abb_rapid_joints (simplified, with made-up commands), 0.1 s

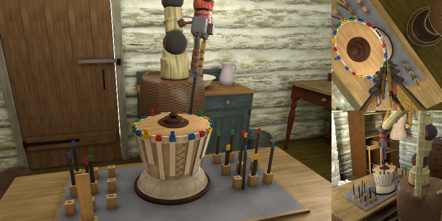R joints 14 -15 29 115 -11 44 -46, 427 -135 429, 8 -16 -98, -64 75 -18, 2. Torso joints 410. Base. Camera 1141 -642 551, -84 44 -32, 47 88 0
MoveAbsJ [13.8,-14.9,28.9,115.4,-11.5,44.1,-46.2], v10, fine, tool0;
g_MoveTo 1.6;
Set_torso [409.6];
Set_base [0.0,0.0,0.0];

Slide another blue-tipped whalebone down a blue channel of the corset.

MoveAbsJ [14.2,-13.8,30.1,115.5,-11.9,41.9,-46.1], v60, fine, tool0;
g_MoveTo 0.0;
Set_base [-0.1,-0.1,0.0];
